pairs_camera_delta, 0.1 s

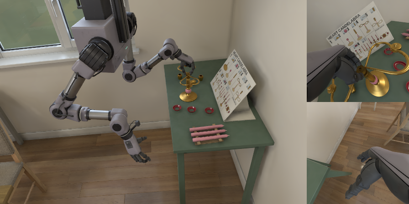R -38 247 1248, 55 27 79, 10 92 -39, 96, tips 15 -12 123, 26 105 124, 5 106 125, -16 106 122, -40 102 103. L 227 -192 1553, 13 82 56, -99 9 10, 18, tips 15 -29 124, 22 -64 125, 5 -59 125, -12 -43 55, -28 -40 51. Base. Camera 1033, -10 -78 -62

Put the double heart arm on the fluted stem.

R: position x=+0 y=+0 z=+0 thumb thumb_x=+0 thumb_y=+0 thumb_z=+0 index index_x=+0 index_y=+0 index_z=+0 ring ring_x=+0 ring_y=+0 ring_z=+0 | L: grip=-15 thumb thumb_x=+3 thumb_y=-23 thumb_z=-8 index index_x=-1 index_y=+15 index_z=-5 middle middle_x=+0 middle_y=+9 middle_z=-4 ring ring_x=+0 ring_y=+1 ring_z=+1 little little_x=+0 little_y=+0 little_z=+0
